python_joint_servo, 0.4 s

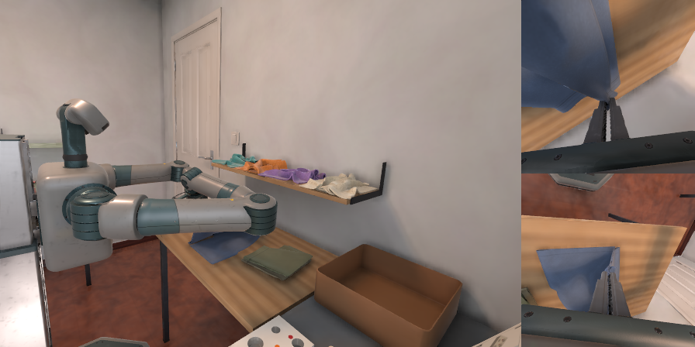R joints 90 37 -80 140 75 -77 108, 468 -35 136, 29 40 -87, 0 91 42, 4. L joints 91 9 -103 87 42 -87 71, 789 26 68, 72 25 -65, 6 91 42, 8. Torso joints 518. Base. Camera -8 -997 564, 63 75 -19, 77 -64 4
right.servo_j([1.571, 0.642, -1.392, 2.437, 1.306, -1.351, 1.893])
right.gripper.move(0.004)
left.servo_j([1.590, 0.155, -1.805, 1.516, 0.741, -1.515, 1.246])
left.gripper.move(0.008)
torso.move(0.518)
base.move(0.000, 0.000, 0.000)

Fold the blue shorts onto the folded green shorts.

right.servo_j([1.407, 0.851, -1.415, 2.485, 1.182, -1.192, 1.756])
right.gripper.move(0.003)
left.servo_j([1.562, 0.050, -1.847, 1.409, 0.726, -1.565, 1.235])
